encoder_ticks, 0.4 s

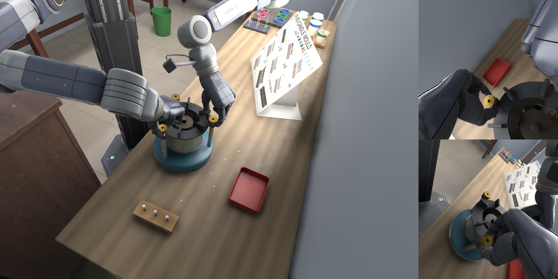R joints 30 86 -89 75 122 -82 -79, 460 -61 181, 0 0 -100, -51 86 0, 11, tips 16 29 124, 15 65 125, 7 45 63, -10 43 56, -22 42 51. L joints 28 97 -101 108 55 -80 97, 489 86 171, 0 0 -100, -98 -19 0, 11, tips 16 -29 124, 16 -64 125, 7 -45 63, -10 -43 56, -22 -42 51. Torso joints 587. Base. Camera 847 -221 649, -48 41 -77, 55 83 10
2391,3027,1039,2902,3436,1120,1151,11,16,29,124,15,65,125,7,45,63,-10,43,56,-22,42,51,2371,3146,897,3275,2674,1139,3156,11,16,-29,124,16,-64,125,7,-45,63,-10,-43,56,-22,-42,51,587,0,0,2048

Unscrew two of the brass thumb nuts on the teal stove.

2391,3022,1037,2902,3432,1123,1150,0,17,49,118,18,45,118,7,45,63,-10,43,56,-22,41,51,2369,3146,896,3274,2673,1139,3156,0,18,-51,118,19,-42,117,7,-45,63,-10,-43,56,-22,-42,51,587,0,0,2048
